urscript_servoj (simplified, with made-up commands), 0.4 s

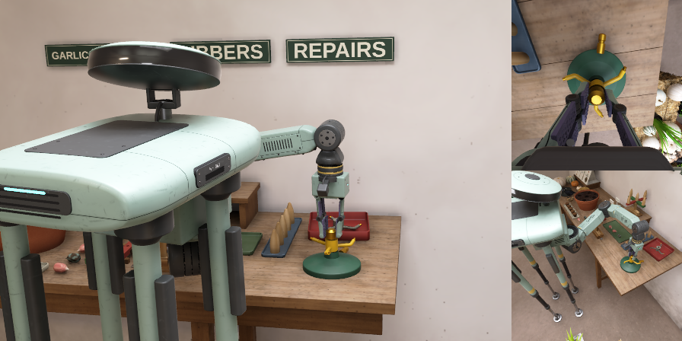R joints -35 105 73 112 69 100 95, 615 -176 105, 0 0 -100, 7 -100 0, 26. Torso joints 594. Base. Camera -980 -735 720, 87 42 -26, 42 -91 -4
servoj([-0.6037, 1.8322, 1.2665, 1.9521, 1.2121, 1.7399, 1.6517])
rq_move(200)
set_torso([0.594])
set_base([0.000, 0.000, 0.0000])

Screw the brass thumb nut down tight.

servoj([-0.5917, 1.7954, 1.2469, 1.9521, 1.2337, 1.7733, 2.5414])
rq_move(254)
